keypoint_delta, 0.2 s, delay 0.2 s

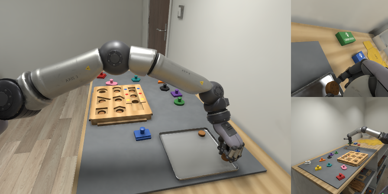R 263 407 379, 0 100 0, 51 0 -86, 12, tips 12 22 104, 13 56 105, 6 37 59, -9 34 52. Base. Camera 1250, 2 48 88, 100 -3 0

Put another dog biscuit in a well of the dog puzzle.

R445478559506499491495499512t500508498i501492498m500500495r500501497 B500500500
